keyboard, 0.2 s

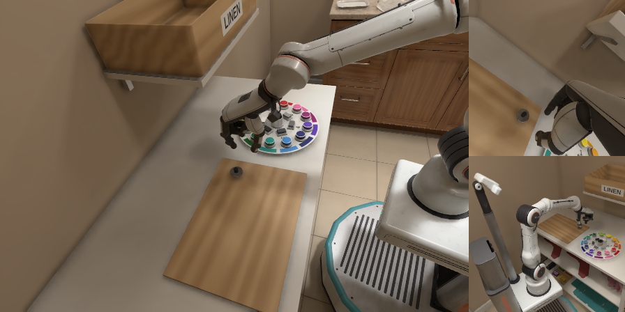R -35 551 565, 0 100 0, -94 0 34, 26, tips 21 34 177, 21 100 178, 9 62 105, -14 57 94, -30 55 85. Camera 1438, -8 72 69, 99 11 0

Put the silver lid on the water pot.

> a16 f5 s23 q5 x1
